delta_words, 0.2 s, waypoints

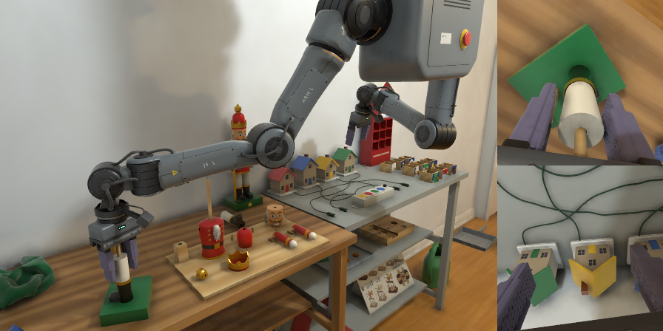R 454 300 1431, -10 96 27, -78 9 -62, 94. L -305 411 664, 0 100 -1, -55 -1 -84, 47. Base. Camera 520, -1 27 96, 100 5 0

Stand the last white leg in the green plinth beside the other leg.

R right 0 L up 16 B500500500
